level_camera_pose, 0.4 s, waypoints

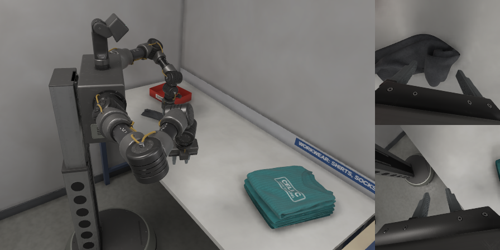R 14 775 955, -6 94 34, 98 0 18, 39. L -69 1003 1664, -5 100 8, 51 9 -85, 97. Base. Camera 1046, 3 53 84, 100 -6 0
R504694489494594534598500518039 L483751666495600508551509415097 B500500500

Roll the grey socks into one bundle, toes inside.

R503694489 L483757666495600508550509414097
